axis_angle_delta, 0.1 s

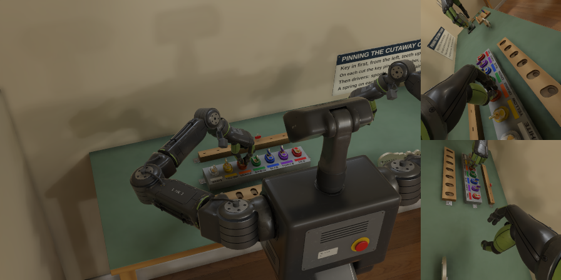R 446 -345 956, -1 -1 -100, 58 81 -1, 50, tips 15 14 124, 24 79 125, 6 79 125, -10 40 66, -21 39 60. L 478 47 865, 1 -4 -100, 2 100 -4, 0, tips 15 -40 124, 24 -52 126, 6 -53 125, -10 -43 56, -22 -42 51. Base. Camera -745 488 1998, 75 -20 -63, -29 -96 -4

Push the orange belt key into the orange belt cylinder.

right position: 0.0 0.0 0.0; gripper: 5.0; thumb: 0.0 0.0 0.0; index: 0.0 0.1 0.0; middle: 0.0 0.0 0.0; ring: 0.0 0.0 0.0; little: 0.0 0.0 0.0
left position: 0.0 0.0 -0.3; rotation: 0.71 0.70 -0.10 0.2; gripper: 0.4; thumb: 0.0 0.3 0.0; index: 0.0 -0.4 0.0; middle: 0.1 -0.4 0.0; ring: 0.0 0.1 0.0; little: 0.0 0.0 0.0
base: 0.0 0.0 0.0
